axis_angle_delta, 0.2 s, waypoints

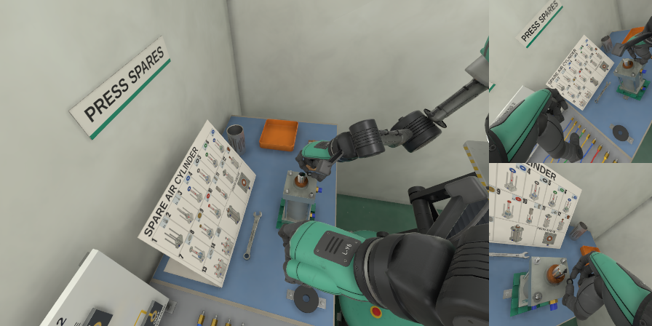R 453 14 197, 0 1 -100, 80 -60 -1, 2, tips 18 36 105, 18 62 107, 7 44 68, -10 41 61, -21 40 55. L 439 322 362, 1 0 -100, -91 42 -1, 32, tips 16 -15 108, 16 -79 108, 6 -43 74, -10 -40 66, -21 -39 59. Base. Camera 475 452 729, 25 -63 -74, -96 -26 -10

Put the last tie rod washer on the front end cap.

right position: -0.4 -0.2 -0.1; gripper: 0.1; thumb: 0.0 0.1 -0.1; index: 0.0 0.0 -0.1; middle: 0.0 0.0 0.0; ring: 0.0 -0.1 0.0; little: 0.0 0.0 0.0
left position: 0.0 0.0 0.0; thumb: 0.0 0.0 0.0; index: 0.0 0.0 0.0; middle: 0.0 0.0 0.0; ring: 0.0 0.0 0.0; little: 0.0 0.0 0.0
base: 0.0 0.0 0.0
